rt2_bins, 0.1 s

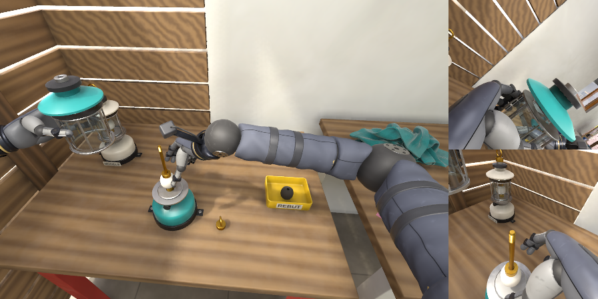R 552 60 947, -6 50 -86, 99 12 0, 78, tips 15 1 125, 24 94 126, 7 93 125, -10 40 66, -21 39 59. L 574 236 1109, -26 -97 0, -96 26 -6, 73, tips 15 -3 124, 21 -91 126, 4 -90 126, -13 -89 122, -28 -92 108. Base. Head -9 41. Camera 134 -12 1367, 74 -12 -66, -16 -99 0

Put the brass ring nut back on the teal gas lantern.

0 130 114 131 128 127 129 100 128 132 128 128 125 128 128 125 128 128 128 128 128 128 128 128 126 128 128 128 128 101 128 128 128 128 128 128 128 128 128 128 128 128 128 128 128 128 128 128 128 128
